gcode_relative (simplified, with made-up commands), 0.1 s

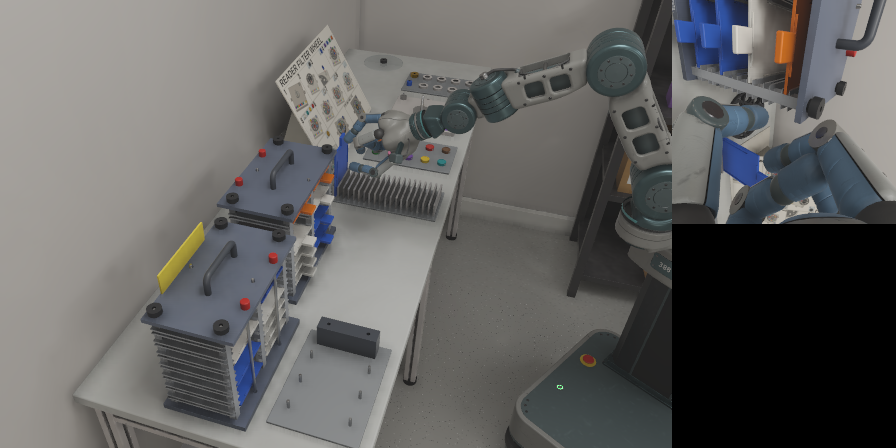R 522 -608 232, 41 -74 -53, -34 -66 67, 42, tips 0 -33 158, -11 0 137, 0 28 157, 23 0 98. Base. Camera 1333 257 951, -52 -59 -62, -75 66 1

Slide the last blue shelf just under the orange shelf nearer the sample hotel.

G91 G1 X-11.4 Y-14.5 Z2.7 A-2.0 B7.8 C4.6 S42.8
